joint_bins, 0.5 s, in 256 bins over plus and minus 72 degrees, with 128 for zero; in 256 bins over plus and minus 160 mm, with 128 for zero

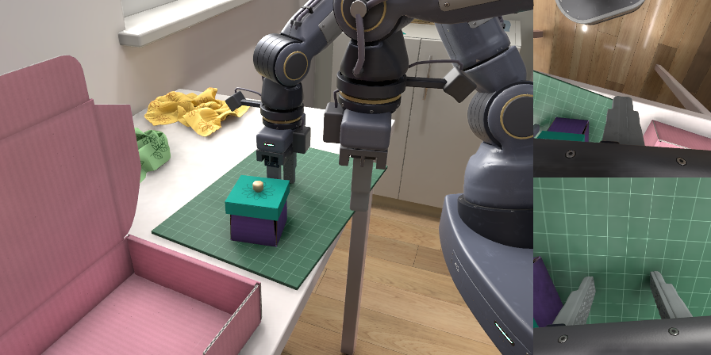R joints 14 25 19 106 -34 57 -126, 438 -233 801, 0 0 -100, -50 -86 0, 60. L joints -46 25 -11 95 -12 73 19, 387 16 928, 0 0 -100, 36 93 0, 0. Torso joints 367. Base. Camera 553 465 1236, -11 -85 -51, -99 14 -2

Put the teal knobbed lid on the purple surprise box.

128 134 128 121 127 130 124 140 128 128 128 128 128 128 128 0 128 128 128 128
